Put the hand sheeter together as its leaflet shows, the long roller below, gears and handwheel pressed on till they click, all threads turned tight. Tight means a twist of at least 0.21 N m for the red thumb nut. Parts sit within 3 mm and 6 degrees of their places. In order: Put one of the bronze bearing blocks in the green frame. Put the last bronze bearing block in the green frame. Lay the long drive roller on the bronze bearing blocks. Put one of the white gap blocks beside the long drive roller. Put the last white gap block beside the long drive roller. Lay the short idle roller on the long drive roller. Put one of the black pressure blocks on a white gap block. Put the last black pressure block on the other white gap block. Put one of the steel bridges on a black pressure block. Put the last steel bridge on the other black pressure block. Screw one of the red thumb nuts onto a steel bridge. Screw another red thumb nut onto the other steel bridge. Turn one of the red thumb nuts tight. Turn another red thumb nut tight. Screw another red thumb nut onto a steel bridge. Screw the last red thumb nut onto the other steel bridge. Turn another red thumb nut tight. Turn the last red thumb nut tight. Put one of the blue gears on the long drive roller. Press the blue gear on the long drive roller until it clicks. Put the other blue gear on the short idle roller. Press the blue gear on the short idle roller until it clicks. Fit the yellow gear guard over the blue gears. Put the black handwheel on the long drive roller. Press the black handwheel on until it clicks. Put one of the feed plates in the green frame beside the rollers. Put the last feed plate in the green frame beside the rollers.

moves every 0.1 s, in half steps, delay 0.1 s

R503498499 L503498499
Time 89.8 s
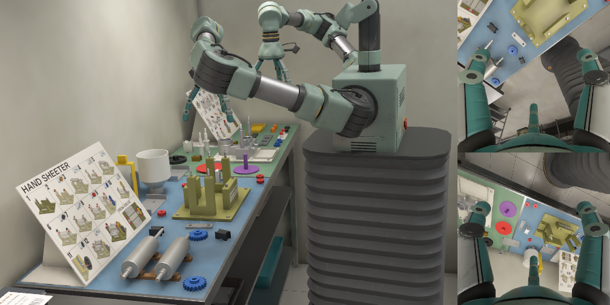C516 R532574717500600500461500408142t500418647i571541647m429541647e588530757 L480580632500600500539500592142t500582647i571459647m429459647e488539564

hold
R504496502
R505496504502502501500
R507494509504504502500
R512492513504506502500
R514490519504506502500e520488499
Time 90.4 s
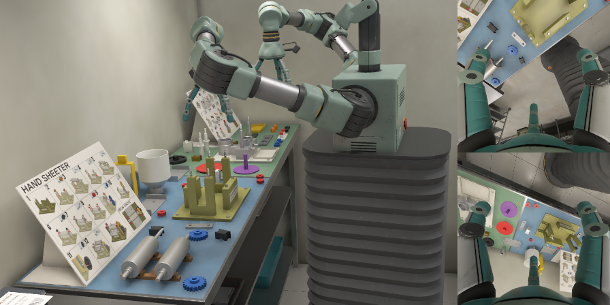C516 R532574718500600501460501408142t500418647i571541647m429541647e589530757 L480580632500600500539500592142t500582647i571459647m429459647e488539564

R516488524506508502500
R520486530506510500500
R525484534508510501500e533486498
R526482537507512503500e539484499
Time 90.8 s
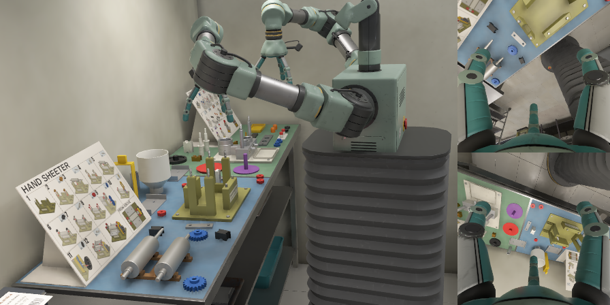C516 R535572723499600504455503411142t500418647i571541647m429541647e593528757 L480580632500600500539500592142t500582647i571459647m429459647e488539564

R529482540507514503500e544484498
R534482544507516503500e548486498
R539482546507516503500e553488498
R545484549507516503500e556490499
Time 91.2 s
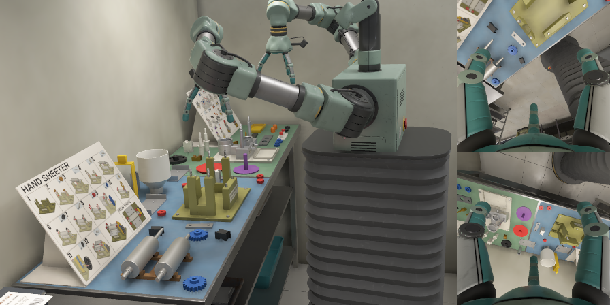C516 R540569731498600508448506415142t500418647i571541647m429541647e602525757 L480580632500600500539500592142t500582647i571459647m429459647e488539564

R549484550505518504500e561494499
R551484551505518504500e563496500
R555486550503520503500e564502498
R558490549503520503500e565504499
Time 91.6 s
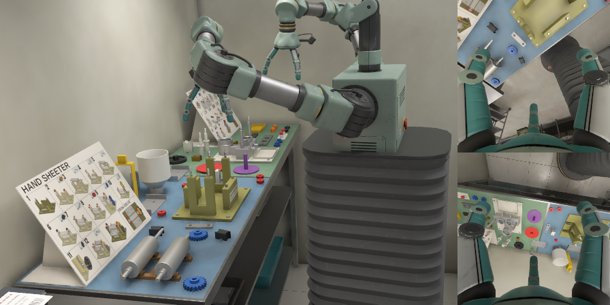C516 R548567740496599512438507422142t500418647i571541647m429541647e615524757 L480580632500600500539500592142t500582647i571459647m429459647e488539565

R560494548500520504500e567512499
R564498545500520506500e569516500
R564504543498518506500e567522499
R563508541496518505500e565528500
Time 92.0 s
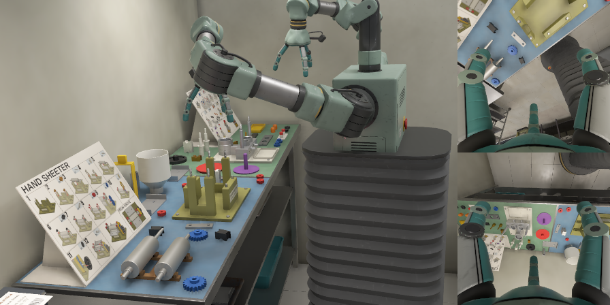C516 R559566750495599512428505430142t500418647i571541647m429541647e628526757 L480580632500600500539500592142t500582647i571459647m429459647e488539565

R562514538494516504500e560534501
R558520532491516505500e558538502
R556526527490512504500e555544503
R549530522489510506500e548548504
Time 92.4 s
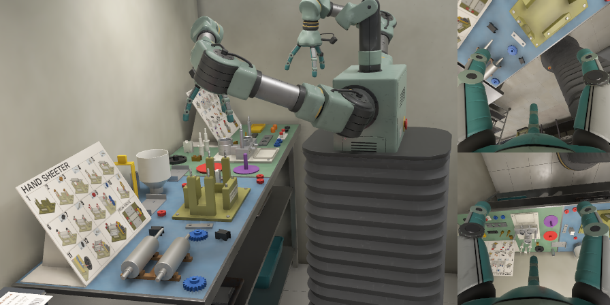C516 R570569757492599509421499438142t500418647i571541647m429541647e641533757 L480580632500600500539500592142t500582647i571459647m429459647e488539565

R544536518487508505500e543554507 L502498496
R536538512487506505500e533556509
R529542508485504505500e526558511
R521544502487500505500
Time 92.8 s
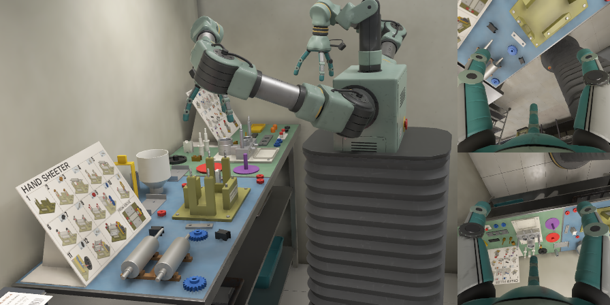C516 R578576761488599501418490443142t500418647i571541647m429541647e650544758 L480580632500600500539500592142t500582647i571459647m429459647e488539565

R512546498485498505500
R505544493488494504500
R497542490488492504500e493556517
R491540485488490504500e486556518
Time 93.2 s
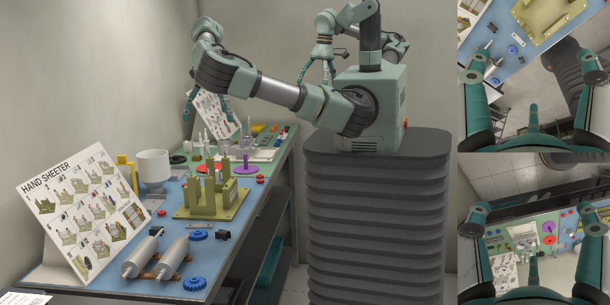C516 R580584762484598491419482444142t500418647i571541647m429541647e653556761 L480580632500600500539500592142t500582647i571459647m429459647e488539565

R484538481488488502500e476558523
R479536478490486503500e469550522
R473530476493484501500e463544522
R469524475495482502500e459536522
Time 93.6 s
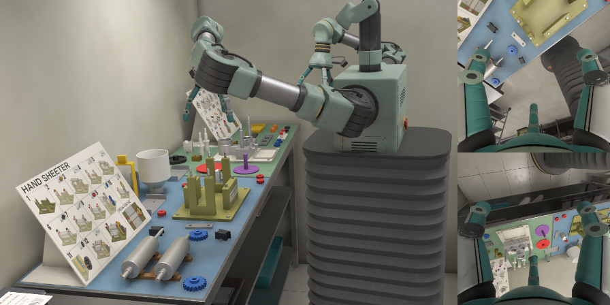C516 R578592759483597483424476440142t500418647i571541647m429541647e651565764 L480580632500600500539500592142t500582647i571459647m429459647e488539564

R468520472496482500500
R468514472498480499500
R468510472500480500500e448522518
R467506474503480499500e450508516 Le498498504
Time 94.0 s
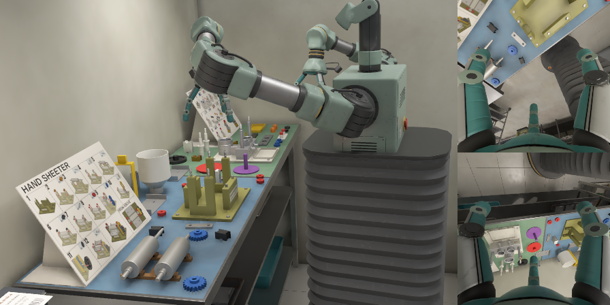C516 R571596754485596478432474432142t500418647i571541647m429541647e643571767 L480580632500600500539500592142t500582647i571459647m429459647e488539564

R467502474504482500500e454500512
R467500474507480499500e449494514 Le501502503
R470496473508480497500e446488510
R475492477508482497500e456484508
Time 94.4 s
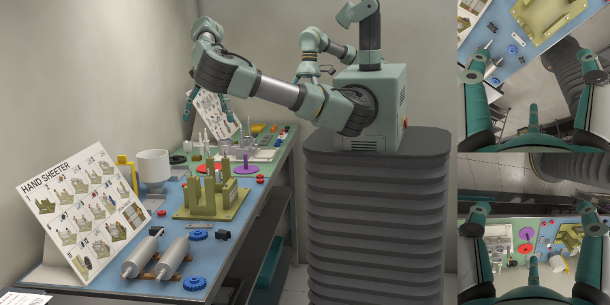C516 R565598750488597478441476423142t500418647i571541647m429541647e634572770 L480580632500600500539500592142t500582647i571459647m429459647e488539564

R478490480510484497500e457480506
R480488481510486497500e459478505
R483488482510486497500e460476503
R486488486510488496500e469474502
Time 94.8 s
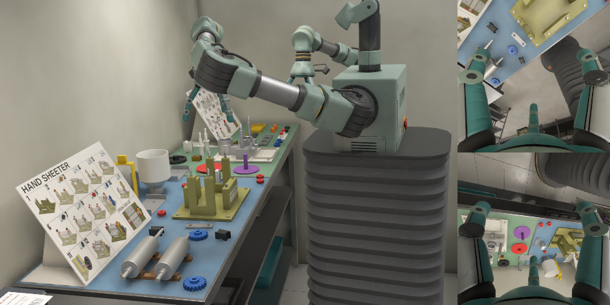C516 R561597747493598483449482416142t500418647i571541647m429541647e627569771 L480580632500600500539500592142t500582647i571459647m429459647e488539564

R487488488512490496500e470472501
R489486489512490496500e474472500
R491484490510492497500e475472498
R495486491510492497500e479474498
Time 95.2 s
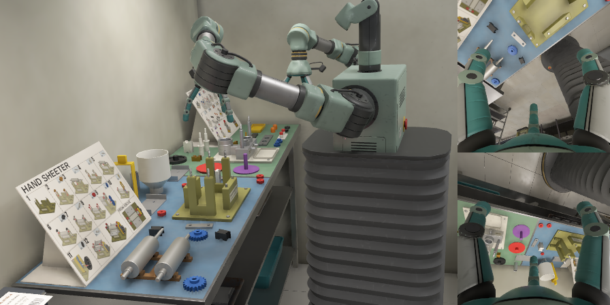C516 R558595745496599490455489411142t500418647i571541647m429541647e622564771 L480580632500600500539500592142t500582647i571459647m429459647e488539564

R496488494510494497500e479478498
R498488495510494497500e482478497
R498488495508496497500e484480498
R498490495507496499500e486482497
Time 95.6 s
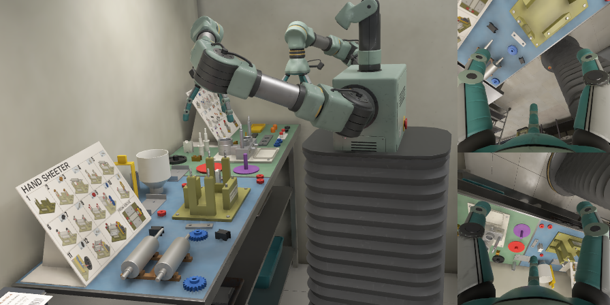C516 R557593745499600496459495409142t500418647i571541647m429541647e619559771 L480580632500600500539500592142t500582647i571459647m429459647e488539564

R499490497
R499492497504498500500
hold
hold
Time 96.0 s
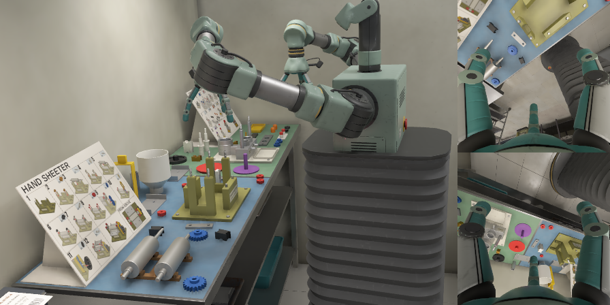C516 R556592744499600499460499408142t500418647i571541647m429541647e618557771 L480580632500600500539500592142t500582647i571459647m429459647e488539564

hold
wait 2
R504494495
R505494493
hold
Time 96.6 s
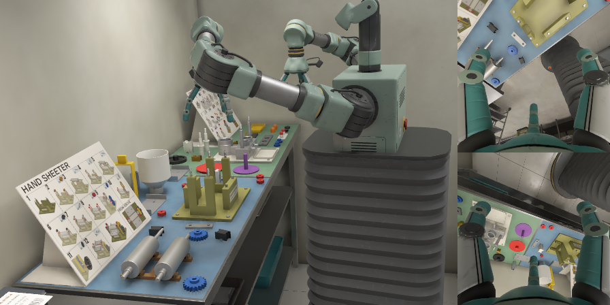C516 R557591744500600500461500408142t500418647i571541647m429541647e617557771 L480580632500600500539500592142t500582647i571459647m429459647e488539564

hold
hold
Rt500505500i496498500m504498500 L504504474
Rt500512500i490494500m510494500 L509512445
Rt500511500i490494500m510494500 L515520411
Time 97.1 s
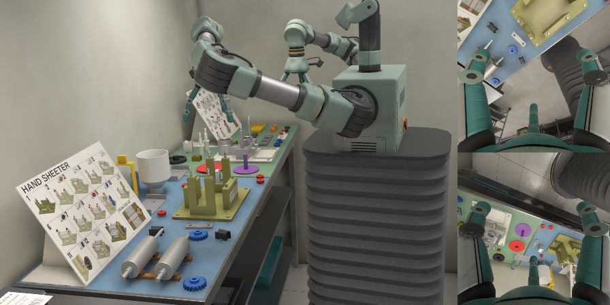C516 R557591744500600500461499408142t500419647i570540647m430540647e617557771 L480580631500600500539500592142t500582647i571459647m429459647e488539563

Rt500509499i491495499m509495499 L517524388
Rt500506500i491495500m509495500 L519528374
Rt500505500i490494500m510494500 L519530369
Rt500506500i490494500m510494500 L519532368
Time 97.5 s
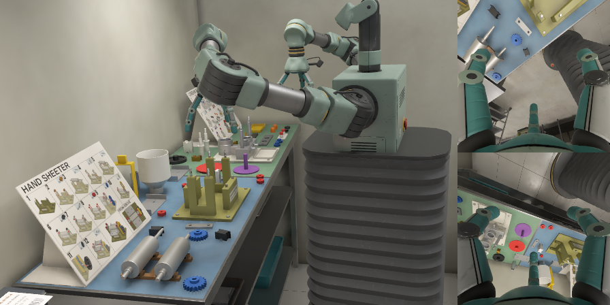C516 R557591744500600500461499408116t500433647i557533647m443533647e617557771 L483585613500600500539500592142t500582647i571459647m429459647e492544545

Rt500507500i490494500m510494500 L520534370
Rt500508500i490494500m510494500 L521538379
Rt500508500i490494500m510494500 L518540393
Rt500508500i490494500m510494500 L513540421
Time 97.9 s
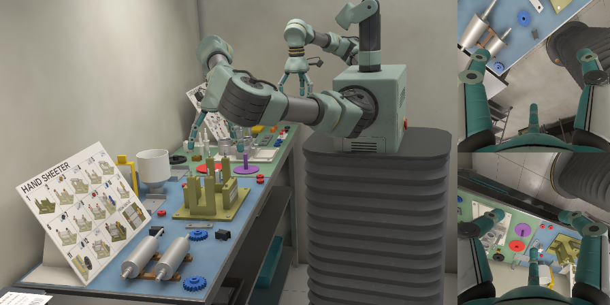C516 R557591744500600500461499408092t500441647i545526647m455526647e617557771 L486591589500600500539500592142t500582647i571459647m429459647e503552523

Rt500508500i490494500m510494500 L510536450
Rt500509500i489494500m511494500 L505524478
Rt500511500i489494500m511494500 L503510493
Rt500512500i495497500m505497500
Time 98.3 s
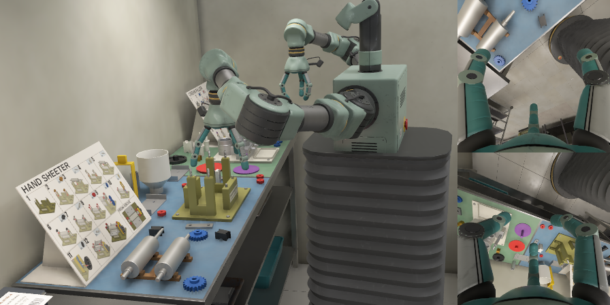C516 R557591744500600500461500408067t500451647i533519647m467519647e617556771 L488598577500600500539500592142t500582647i571459647m429459647e510559514

Rt500512500i496498500m504498500
Rt500512500
Rt500507498i488493496m512493496
Rt500503500i499499500m501499500
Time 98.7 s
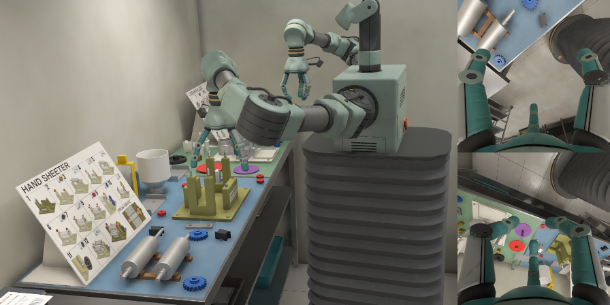C516 R557591744500600500461500408047t500466647i526515647m474515647e617556771 L488599577500600500539500592142t500582647i571459647m429459647e511559514

R502498501t500507498i492496497m508496497 L503496499
Rt500501501i505503502m495503502 L503494499
Ri504502501m496502501
Rt500498501
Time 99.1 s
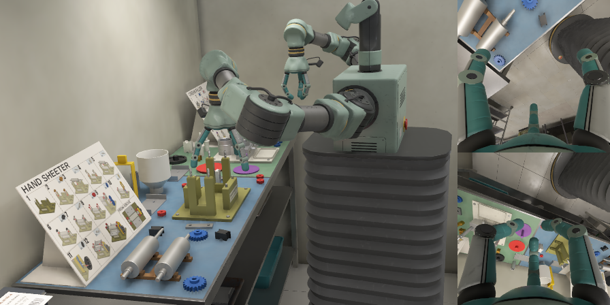C516 R557591744500600500461500408033t500473646i520512645m480512645e617557771 L488599577500600500539500592142t500582647i571459647m429459647e511559514

hold
L503498499
hold
B500497503
B502489512
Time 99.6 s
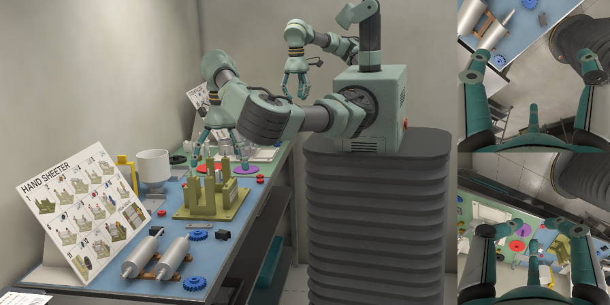C516 R557591744500600500461500408042t500471647i525514646m475514646e617557771 L488598577500600500539500592142t500582647i571459647m429459647e511559514

B504477525
B506465538
B508455549
B510447557
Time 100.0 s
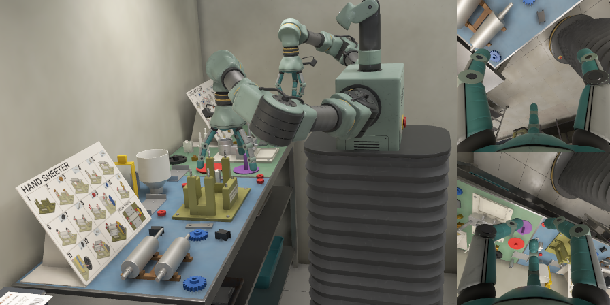C516 R550591748500600500467500406042t500471647i525514646m475514646e610557780 L493599577500600500533499594142t500582647i571459647m429459647e520559517

B511442563
B512440566
B512440567
B512442564
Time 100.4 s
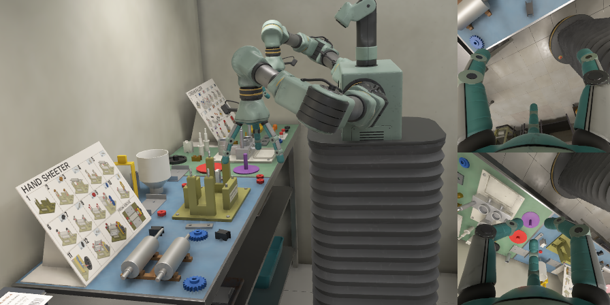C516 R534591763500600499485499401042t500471647i525514646m475514646e585557804 L509598585500600500515500599142t500582647i571459647m429459647e547559529

B510447558
B508454550
B506464540
R505494493502500501500 B504475527
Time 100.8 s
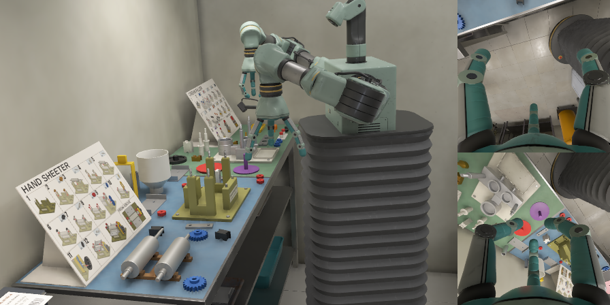C516 R515591773500600499503499400042t500471647i525514646m475514646e559556821 L522598593500600500497500600142t500582647i571459647m429459647e570559544

B502487514
hold
hold
hold
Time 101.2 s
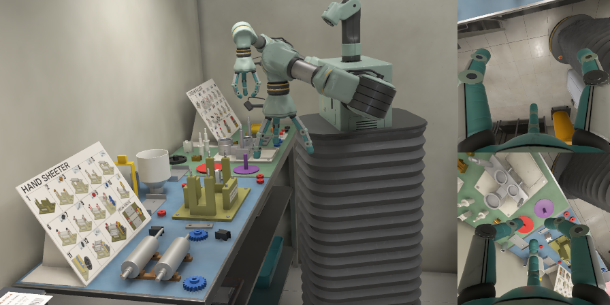C516 R509591775500600500508500400042t500471647i525514646m475514646e550556826 L526598595500600500492500600142t500582647i571459647m429459647e576559549

hold
R501500507
hold
hold
